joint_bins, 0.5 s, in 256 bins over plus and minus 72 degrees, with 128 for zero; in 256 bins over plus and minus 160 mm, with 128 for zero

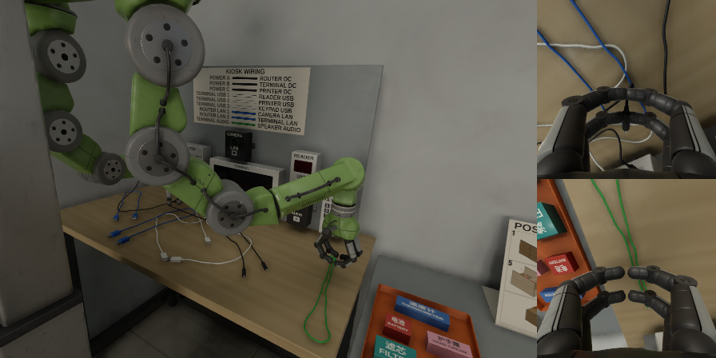R joints 38 -7 42 71 134 131 14, 415 -454 923, 5 0 -100, 17 99 0, 3, tips 19 -9 131, 18 10 130, -18 9 131, -18 -9 130. L joints 10 -8 42 68 137 126 -4, 487 260 896, 1 -2 -100, 65 76 0, 0, tips 18 5 130, 18 -5 130, -18 -10 130, -18 10 130. Torso joints 820. Base. Camera -247 -581 1336, 85 46 -28, 49 -87 6

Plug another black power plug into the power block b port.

128 128 128 128 128 128 128 5 128 128 128 128 128 128 128 128 128 128 128 128 142 160 108 111 133 119 183 0 128 128 128 128 128 128 128 128 128 128 128 128 128 128 128 128
